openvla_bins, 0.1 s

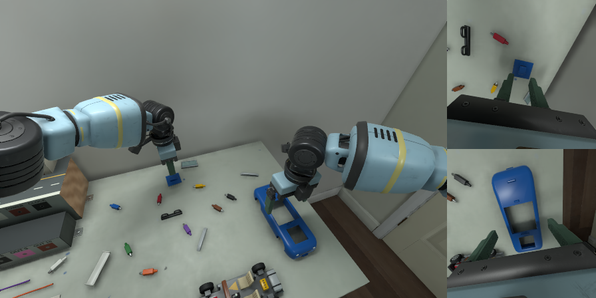R 176 151 559, 0 74 67, 94 -23 26, 105. L -181 63 682, 0 74 67, -40 -62 68, 32. Base. Head 0 42. Camera 574, 0 -74 -67

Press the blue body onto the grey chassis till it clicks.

128 128 128 128 128 128 243 128 128 128 128 128 128 75 128 128 128 128 128
